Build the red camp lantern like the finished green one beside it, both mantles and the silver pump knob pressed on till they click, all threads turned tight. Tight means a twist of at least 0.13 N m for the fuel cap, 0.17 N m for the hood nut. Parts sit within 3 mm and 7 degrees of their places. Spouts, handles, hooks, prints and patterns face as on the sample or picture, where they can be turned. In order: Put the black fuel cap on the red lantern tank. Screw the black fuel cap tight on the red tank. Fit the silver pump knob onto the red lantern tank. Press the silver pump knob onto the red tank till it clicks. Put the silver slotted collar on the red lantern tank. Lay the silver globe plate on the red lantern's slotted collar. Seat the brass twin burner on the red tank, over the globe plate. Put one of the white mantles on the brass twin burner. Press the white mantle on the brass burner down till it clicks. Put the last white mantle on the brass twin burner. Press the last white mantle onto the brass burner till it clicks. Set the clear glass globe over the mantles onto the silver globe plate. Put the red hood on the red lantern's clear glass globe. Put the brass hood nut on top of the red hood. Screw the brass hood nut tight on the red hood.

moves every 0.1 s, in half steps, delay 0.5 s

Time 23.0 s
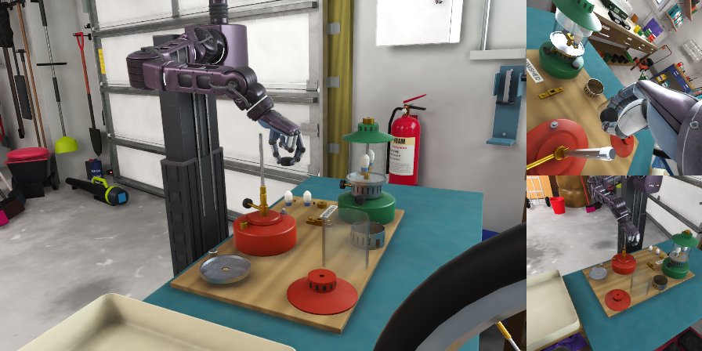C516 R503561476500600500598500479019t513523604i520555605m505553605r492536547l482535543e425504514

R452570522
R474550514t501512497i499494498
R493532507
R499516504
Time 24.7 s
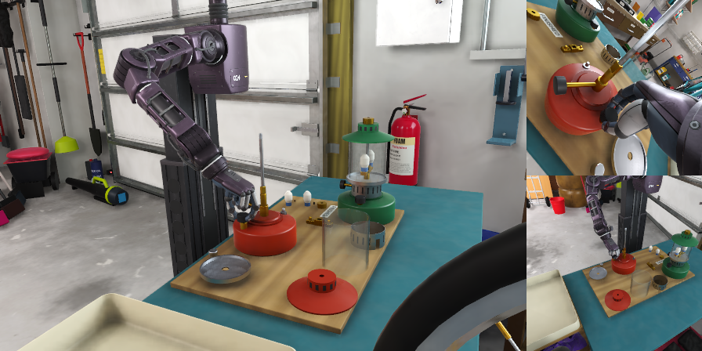C516 R482590478500600500597500477019t513523604i520555605m505554605r492536547l482535543e419506516

hold
Rm500494498
hold
hold
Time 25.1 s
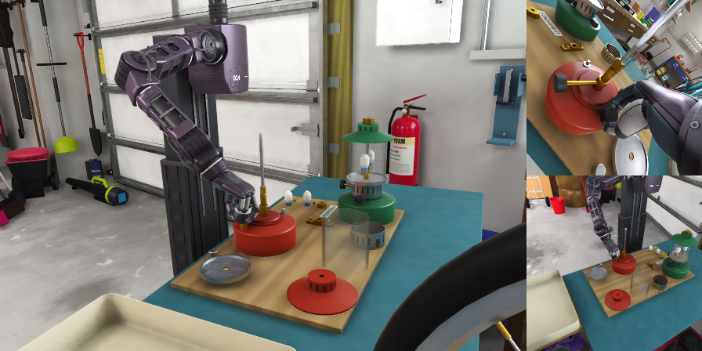C516 R482590478501600500597499477019t513523604i520555605m505553605r492536547l482535543e419507517

Rt501511497i498492498m500495498
hold
R502496501
R502498501
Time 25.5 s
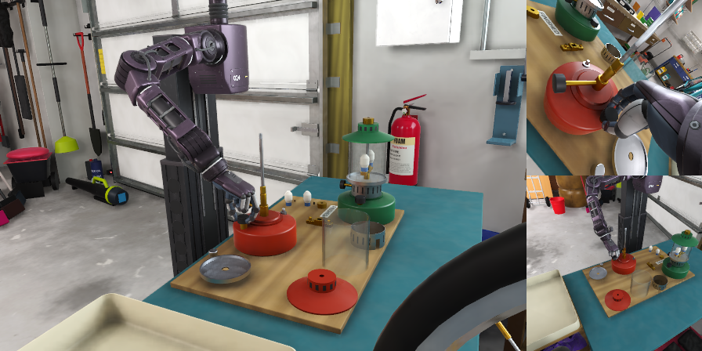C516 R482590478500600500597500477018t514524604i521555605m505554605r492536547l482535543e419507517

R502502501
R502508504
R501508503
R502508501
R501506503
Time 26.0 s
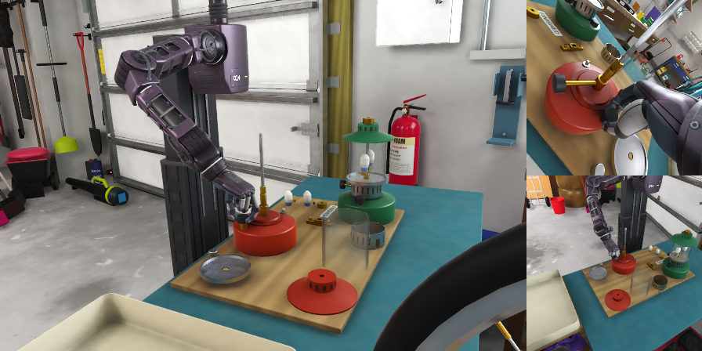C516 R482590478500600500597500477019t513523604i520555605m505554605r492536547l482535543e419506517

hold
R501502503t500513497
Rt500515496i499491498m500494498
Rt501517495i499490497
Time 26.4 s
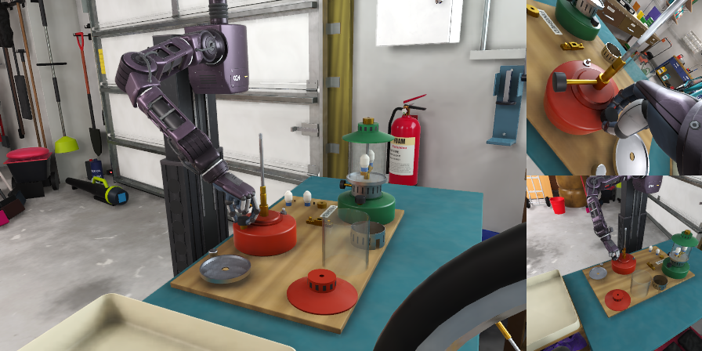C516 R482592478500600500597500477019t513523604i520555605m505553605r492536547l482535543e420508517

Rm500493498
hold
R501502503499502502500
R501502503498510503500
R501502503499520502500
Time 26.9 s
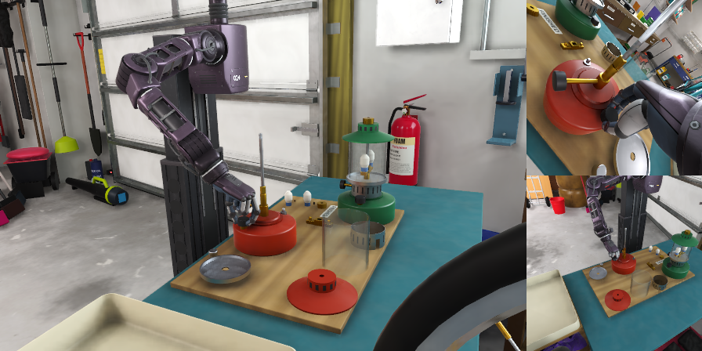C516 R482592478501600500597499477018t513523604i520555605m505554605r492536547l482535543e420508517

R501502503499526502500
R499502502502530501500
R501500503502532501500
R499500504500530500500
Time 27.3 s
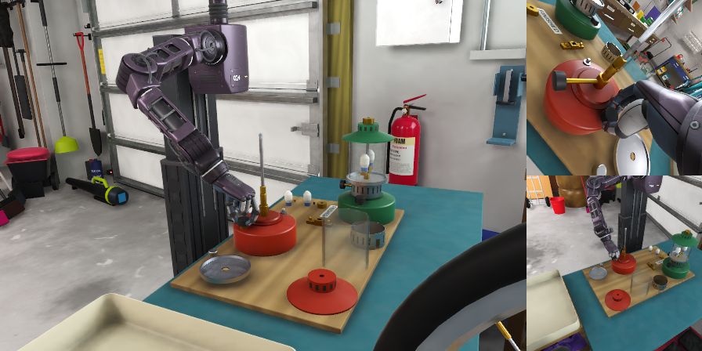C516 R482592478500600500597500475018t513523604i520555605m505553605r492536547l482535543e420508517

R499500504500532500500
R499500504500538500500
R499500504500544500500
R501500503500546500500e503504499
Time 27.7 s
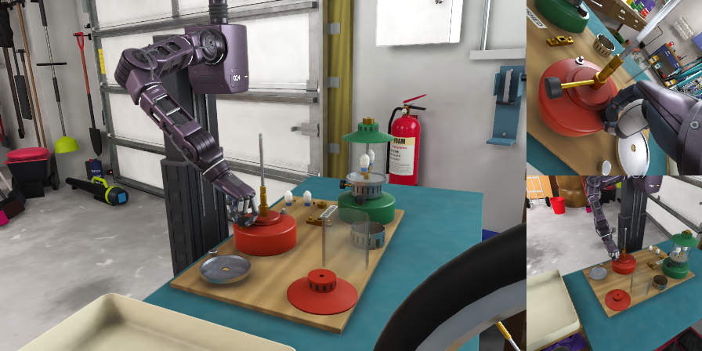C516 R482592478499600500591501458018t512523604i520555605m505553605r492536547l482535543e420505516

R501498503500552500500
R501498503499568502500
R501496503499584502500t503514496i498492498m500494498
R501496503498594499500t503515496
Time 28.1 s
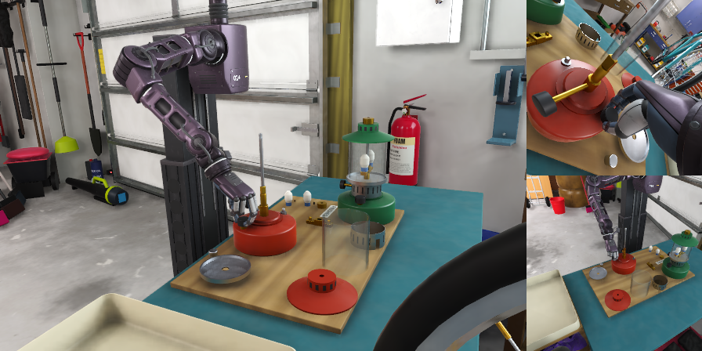C516 R482592478500600500576501435018t512523604i520555605m505554605r492536547l482535543e419504516

R501494503498594499500t503517495i498490497m500493497
R501494503500588500500
R502494501500576500500
R502494501499546502500
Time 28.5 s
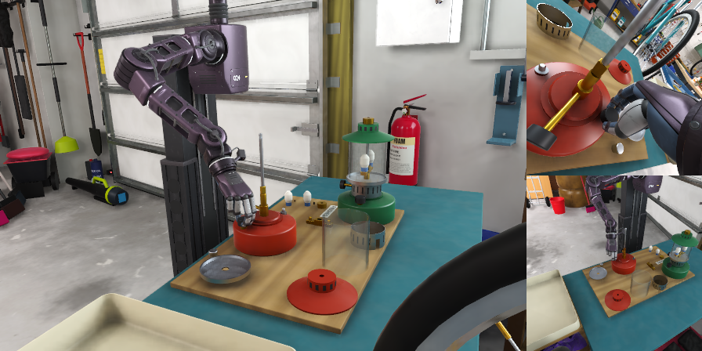C516 R482592478499600500546501411018t512523604i520555605m505554605r492536547l482535543e421508516

R501494503499518502500
hold
hold
R501498503500500500500
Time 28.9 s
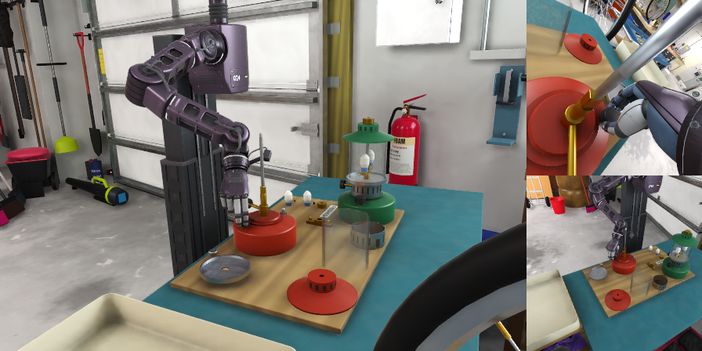C516 R482592478500600500479500402019t513523604i520555605m505553605r492536547l482535543e427519517

hold
hold
R501496503
Rt501514496i499492498m500494498
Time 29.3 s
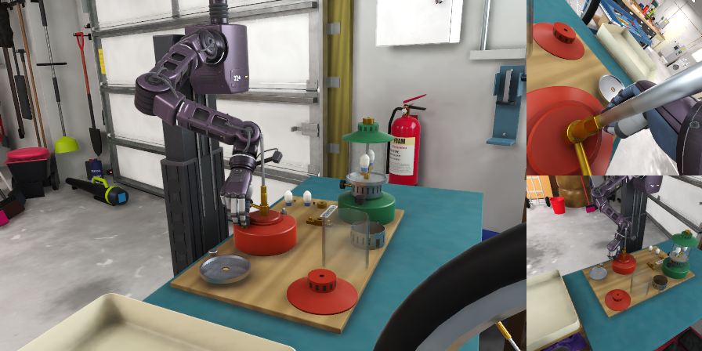C516 R482592478499600500471500404019t513523604i520555605m505553605r492536547l482535543e428520518

R501496503500498500500t501506499i500496499m500497499
R499494502500494500500t500499500i500501500m500501500
R499496502500460500500t500497500i500503500m500503500
R501496503500416500500t500496500i499504500m500505500
R499496504500388500500
R499498504500384500500i500502500
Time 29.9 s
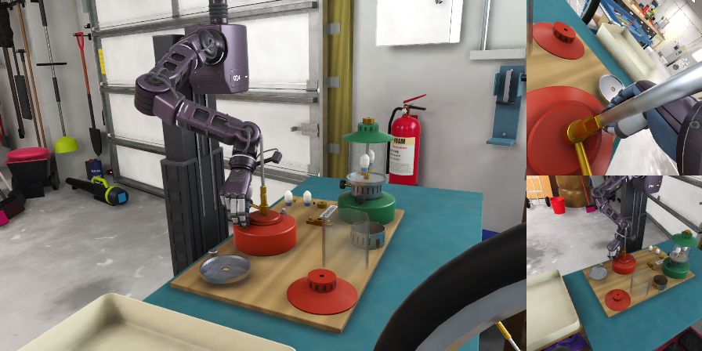C516 R482592478499600500471500404019t513523604i520555605m505554605r492536547l482535543e428520518

R498500503500402500500
R499500502502428501500
R501500503503444499500
R502500504503450499500
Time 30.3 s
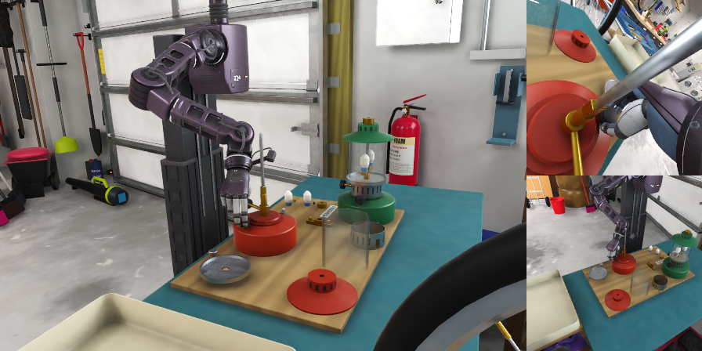C516 R482591478499600500519500402028t513519605i519560605m505558606r492536547l482535543e422511517

R501500503500452500500
R501498503498460499500m500499500
R501498503498466499500m500499499
R501498503500468500500m500499499
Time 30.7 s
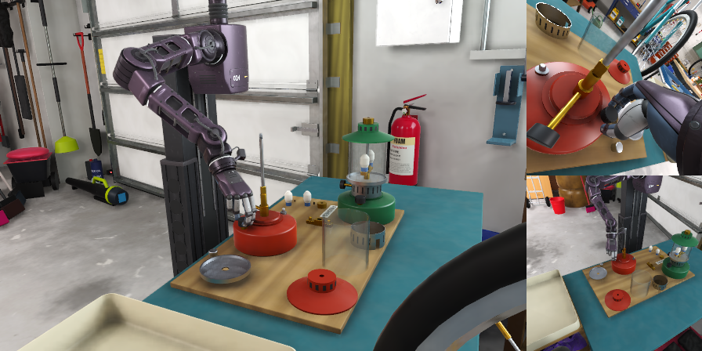C516 R481592478499600500569501427030t513518605i520561606m505559606r492536547l482535543e419504516

R502500504499468502500m500499499
R503498507500470500500
R503498507500470500500m500499500
R504498505500472500500i500499500
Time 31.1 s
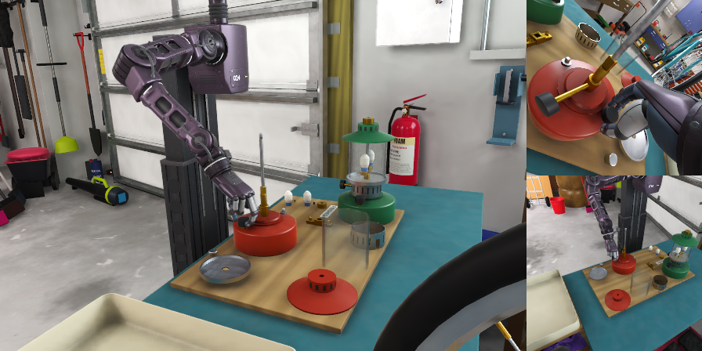C516 R481592478500600500586500450030t513518605i520561606m505559606r492536547l482535543e420503516

R502498504
R501498503500494500500
hold
hold
